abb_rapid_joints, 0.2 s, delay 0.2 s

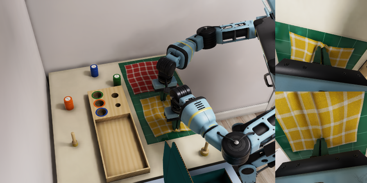R joints 105 1 -82 57 75 -88 125, 590 12 15, 0 0 -100, 93 35 1, 3. L joints 96 38 -73 97 72 -94 -13, 524 192 16, 0 0 -100, 94 35 0, 5. Torso joints 381. Base. Camera 617 1069 1066, 7 -72 -69, -99 -10 1
T_ROB_R: MoveAbsJ [105.3,0.5,-82.4,57.0,74.6,-88.5,125.0], vmax, fine, tool0;
T_ROB_R: g_MoveTo 2.9;
T_ROB_L: MoveAbsJ [95.5,37.6,-72.9,97.2,72.2,-94.1,-13.4], vmax, fine, tool0;
T_ROB_L: g_MoveTo 4.5;
Set_torso [381.0];
Set_base [0.0,0.0,0.0];

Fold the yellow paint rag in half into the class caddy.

T_ROB_R: MoveAbsJ [108.6,1.5,-82.4,59.5,77.0,-90.6,126.5], vmax, fine, tool0;
T_ROB_R: g_MoveTo 6.1;
T_ROB_L: MoveAbsJ [98.2,38.1,-71.2,99.0,74.6,-97.5,-12.4], vmax, fine, tool0;
T_ROB_L: g_MoveTo 6.5;
Set_torso [379.4];
Set_base [0.0,-0.1,0.0];
